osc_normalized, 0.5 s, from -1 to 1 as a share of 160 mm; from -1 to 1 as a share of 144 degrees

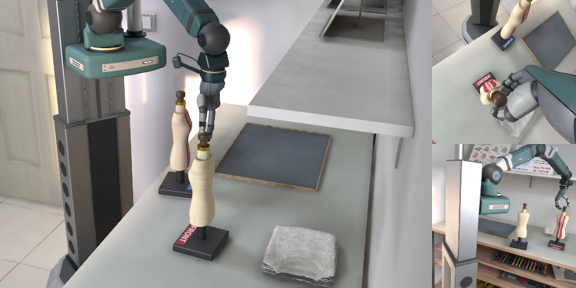R 696 -39 334, 43 -43 -80, -56 57 -60, 36, tips 15 21 124, 24 72 125, 6 73 126. Base. Camera 1679 -737 861, -73 55 -42, 59 81 3

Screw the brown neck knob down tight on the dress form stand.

[-0.006, -0.007, -0.001, 0.001, -0.002, 0.187, 0.53, 0.000, 0.036, 0.000, 0.000, -0.054, 0.000, 0.006, -0.065, -0.002, 0.000, 0.000, 0.000]
